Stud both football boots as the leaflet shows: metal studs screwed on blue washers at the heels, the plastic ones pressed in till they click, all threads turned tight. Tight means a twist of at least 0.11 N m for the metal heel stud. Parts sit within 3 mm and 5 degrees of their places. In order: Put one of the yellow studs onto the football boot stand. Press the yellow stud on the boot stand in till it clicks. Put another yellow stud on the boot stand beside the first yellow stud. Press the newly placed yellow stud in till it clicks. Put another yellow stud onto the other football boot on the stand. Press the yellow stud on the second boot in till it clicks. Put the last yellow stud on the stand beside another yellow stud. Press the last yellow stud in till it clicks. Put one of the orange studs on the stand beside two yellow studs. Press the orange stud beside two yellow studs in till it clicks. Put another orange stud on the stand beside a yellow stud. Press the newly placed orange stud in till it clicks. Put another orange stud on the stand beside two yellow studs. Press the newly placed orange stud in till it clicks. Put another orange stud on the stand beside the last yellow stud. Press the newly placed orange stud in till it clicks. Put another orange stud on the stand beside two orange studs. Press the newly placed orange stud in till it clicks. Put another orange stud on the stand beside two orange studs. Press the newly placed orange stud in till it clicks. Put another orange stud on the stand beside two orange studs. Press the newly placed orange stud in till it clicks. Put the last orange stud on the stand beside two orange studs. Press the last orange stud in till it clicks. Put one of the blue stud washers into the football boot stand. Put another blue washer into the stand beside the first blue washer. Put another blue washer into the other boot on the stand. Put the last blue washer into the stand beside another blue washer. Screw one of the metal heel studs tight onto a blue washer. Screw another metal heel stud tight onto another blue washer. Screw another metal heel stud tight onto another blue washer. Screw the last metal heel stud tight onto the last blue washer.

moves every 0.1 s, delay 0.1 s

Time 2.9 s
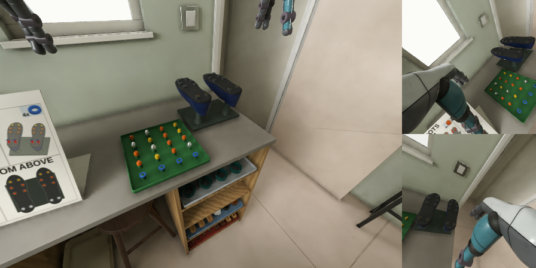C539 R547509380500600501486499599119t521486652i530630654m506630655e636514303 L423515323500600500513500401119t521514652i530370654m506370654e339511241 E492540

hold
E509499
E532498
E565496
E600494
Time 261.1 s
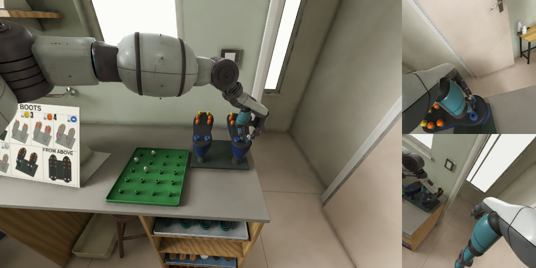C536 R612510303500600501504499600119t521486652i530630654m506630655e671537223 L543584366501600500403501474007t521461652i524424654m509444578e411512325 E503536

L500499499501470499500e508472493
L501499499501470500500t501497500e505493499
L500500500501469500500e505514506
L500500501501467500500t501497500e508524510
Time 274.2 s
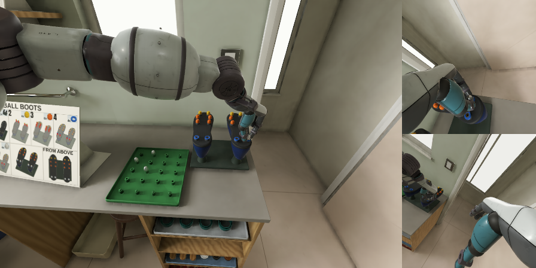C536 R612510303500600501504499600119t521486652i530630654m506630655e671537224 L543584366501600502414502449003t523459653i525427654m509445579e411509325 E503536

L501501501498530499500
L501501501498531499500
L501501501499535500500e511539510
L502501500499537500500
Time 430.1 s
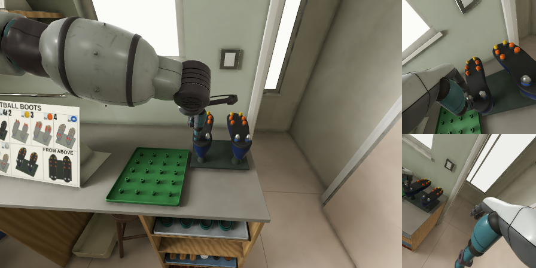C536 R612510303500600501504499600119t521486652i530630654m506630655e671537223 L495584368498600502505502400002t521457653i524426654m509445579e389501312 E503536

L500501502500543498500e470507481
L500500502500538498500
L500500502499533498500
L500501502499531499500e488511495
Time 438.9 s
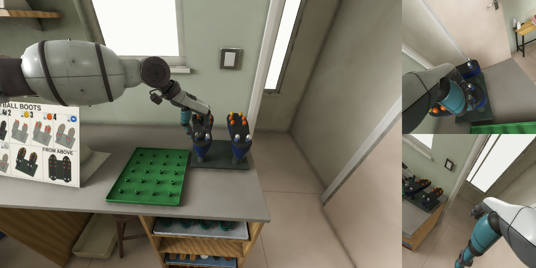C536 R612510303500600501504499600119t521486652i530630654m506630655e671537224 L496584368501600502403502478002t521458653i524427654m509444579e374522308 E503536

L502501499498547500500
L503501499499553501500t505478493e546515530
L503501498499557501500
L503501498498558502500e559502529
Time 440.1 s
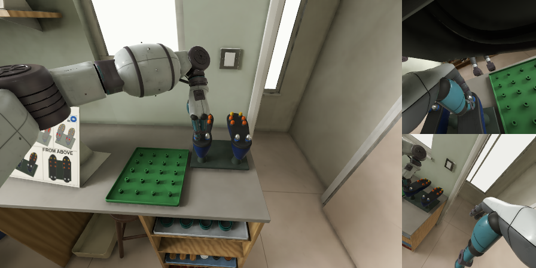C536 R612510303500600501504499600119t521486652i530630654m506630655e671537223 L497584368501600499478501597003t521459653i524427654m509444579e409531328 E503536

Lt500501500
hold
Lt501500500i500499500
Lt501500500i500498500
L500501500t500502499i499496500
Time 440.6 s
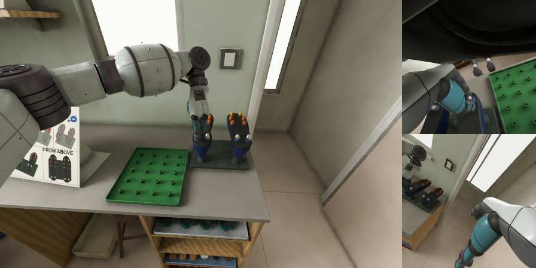C536 R612510303500600501504499600119t521486652i530630654m506630655e671537223 L497584368500600499478501597007t521462654i524426654m509444579e409531328 E503536

Lt500502499i499498500e499497499
Li500499500
Lt500501500m500500501
Li500499500m500502505
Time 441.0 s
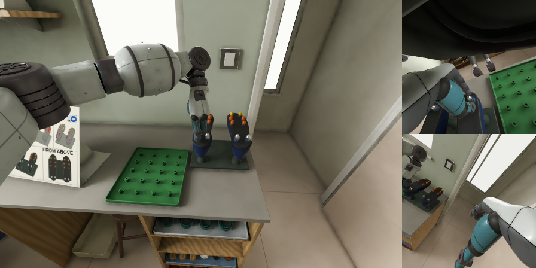C536 R612510303500600501504499600119t521486652i530630654m506630655e671537224 L497584368500600499477501597010t521464653i524423654m509444579e409531328 E503536

Li499498500m500503506
L500500500500492500500t500499500m500501508
L500500501500478500500
L500500501500463500500m500500504e466498487
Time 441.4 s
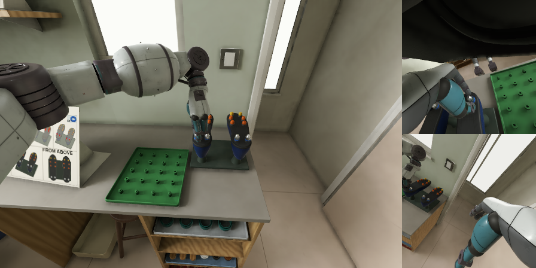C536 R612510303500600501504499600119t521486652i530630654m506630655e671537224 L497584367500600499474501596010t521464653i523421654m509447586e408531328 E503536

L498500502501451499500m499500503
L498499501501444499500m499500503e445494474
L498499501501441498500e443490469
L498498501501445497500m500499502
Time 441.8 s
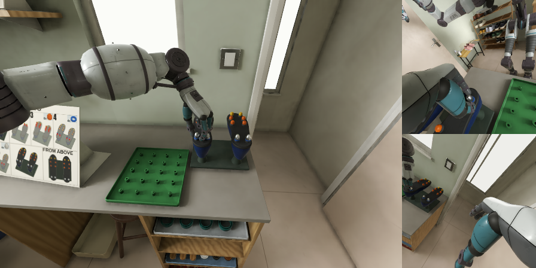C536 R612510303500600501504499600119t521486652i530630654m506630655e671537223 L497585368499600499421500562010t521463653i523421654m508447591e392530321 E503536

L499499501501452497500i500499501e461482472
L500500502501457498500i499496501
L501501503501462498500i498494501e480473480
L501502503501466499500i498493501
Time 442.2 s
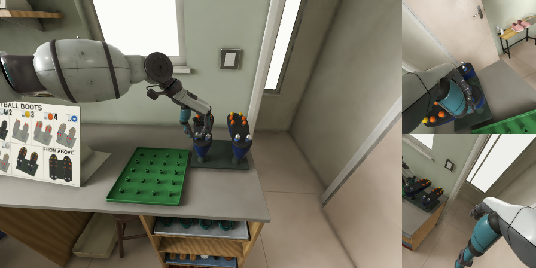C536 R612510303500600501504499600119t521486652i530630654m506630655e671537224 L496583368501600500401501489008t521463653i524425654m508446592e376521310 E503536

L500502501501468499500
L499501500501469500500i499497501e499467489
L499499499501470500500i500501500e501473492
L500499499501470500500e501492498
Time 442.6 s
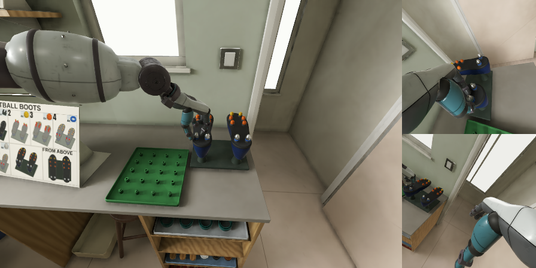C536 R612510303500600501504499600119t521486652i530630654m506630655e671537224 L496584369501600501416502446012t521464653i523418656m508446592e373510304 E503536

L499501500501470500500e499511503
L498501501501469500500i500501500e501523508
L498501500501463501500e507523513
L499500499501458501500
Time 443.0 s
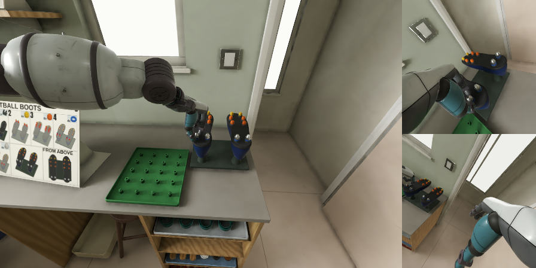C536 R612510303500600501504499600119t521486652i530630654m506630655e671537224 L496584368502600501442502419011t521463653i523420655m508446592e373512305 E503536

L501499499501453501500
L501499499501449501500e545488526
L501501499500445502500e554487529
L501500499500443502500e559489529
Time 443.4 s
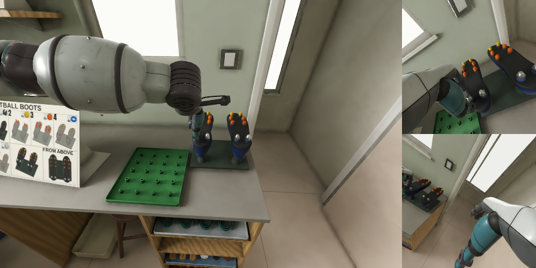C536 R612510303500600501504499600119t521486652i530630654m506630655e671537224 L495584368502600502513501401010t521463653i523420655m508446592e383513313 E503536

L501500498500442502500e565482525
L502500498500442503500e570458515
L502499498499446503500e569452507
L502497499500454503500e556464503
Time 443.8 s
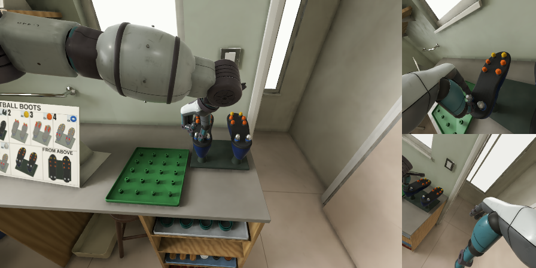C536 R612510303500600500504499600119t521486652i530630654m506630655e671537224 L496585367501600502582500442010t521463653i523420655m508446592e408504322 E503536

L500498499499468502500e538479501
L499499500499484502500
L499499501
Lt502501501
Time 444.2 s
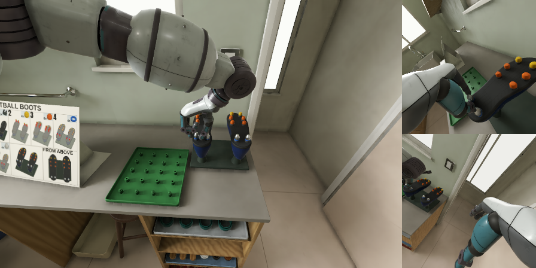C536 R612510303500600501504499600119t521486652i530630654m506630655e671537224 L495584367499600501597501477010t520462653i523420655m508446592e423494323 E503536

hold
Lt502502501
Lt502502500
hold
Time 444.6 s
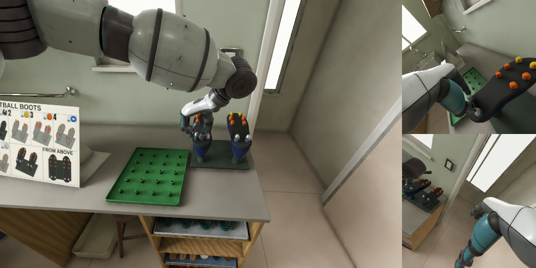C536 R612510303500600501504499600119t521486652i530630654m506630655e671537224 L495584367498600501597502477009t521462653i523420655m508446592e424494323 E503536

Lt501503500
L501500500500498500500t500497500i501505500
L501500500500494500500t500496500i501507500e505497500
L500500501500492500500e508494499
L500500501t500499500i501507500
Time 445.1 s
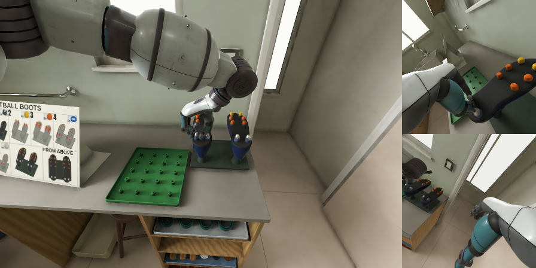C536 R612510303500600501504499600119t521486652i530630654m506630655e671537224 L496584367498600501598502481006t522461653i524424655m508446592e425493323 E503536

Lt500494498i501508497m500500499
Lt501486496i502515495m500500496
L500501500500507500500t502479493i503521491
L500500500500520500500m500500496e488494495
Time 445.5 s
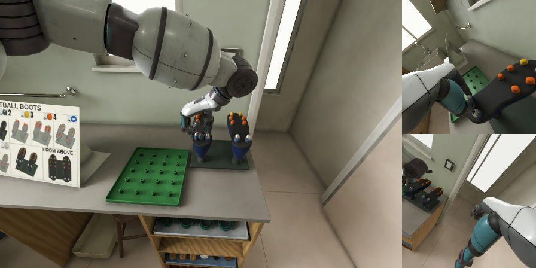C536 R612510303500600501504499600119t521486652i530630654m506630655e671537224 L496584367498600501599502484003t521459653i524427655m508446590e426492322 E503536

L499500501500535500500t503480493i504521492m500500496
L499500501500548500500m500500496e464489486
L499500502500555499500m500500496
L499500502500558499500e443499480
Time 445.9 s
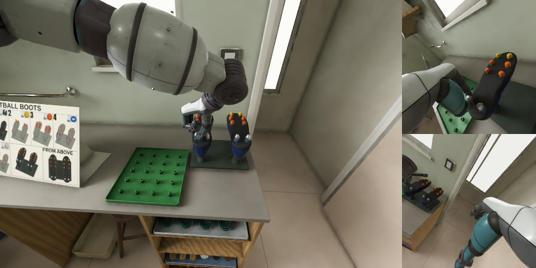C536 R612510303500600501504499600119t521486652i530630654m506630655e671537224 L495584368498600501576502435002t520458652i525427655m508445585e417489319 E503536

L499500502500558499500m500500496
L500500502500558499500e437512476
L500500502500555498500t505480494m500500497
L500500502500548498500m500499498e451517479
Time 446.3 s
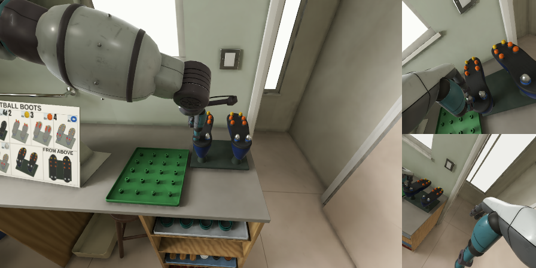C536 R612510303500600501504499600119t521486652i530630654m506630655e671537223 L495584368498600501513501401002t520459652i525428655m509445581e395491311 E503536

L500500502500543498500
L500500502500539498500e472512486
L500500502499534498500
L501500501499530498500
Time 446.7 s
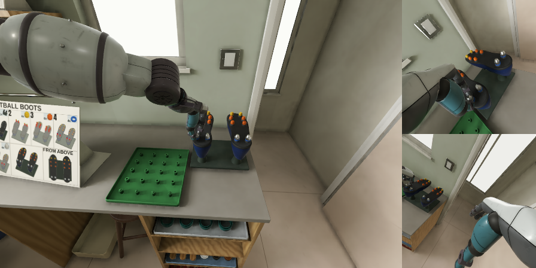C536 R612510303500600501504499600119t521486652i530630654m506630655e671537223 L496584368499600503445502417003t521459653i525428655m509444579e379497304 E503536

L501501502499529498500
L501501501499530499500e488534504
L501501501499530499500e489546508
L501501501498530499500t505479493i502519493m500500499
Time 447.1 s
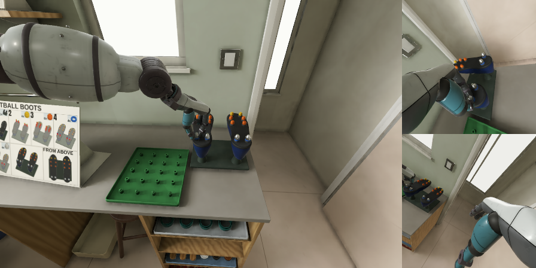C536 R612510303500600501504499600119t521486652i530630654m506630655e671537224 L496584369500600503415502447003t521459653i525428655m509444579e374504303 E503536

L501501501498530499500
L501501500499532500500
L501501500499536500500e516529518
L501502499498540500500
